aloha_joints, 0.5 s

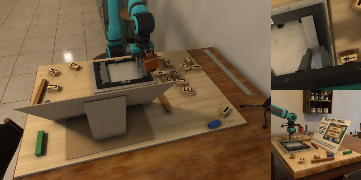R joints -24 -8 119 2 72 5, 500 206 59, -5 1 -100, -31 95 3, 23. Camera 1215 202 593, -70 -2 -71, -6 100 3
[-0.424, -0.138, 2.071, 0.035, 1.249, 0.095, 0.21]

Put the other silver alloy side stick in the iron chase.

[-0.432, -0.151, 2.097, 0.030, 1.192, 0.103, 0.09]
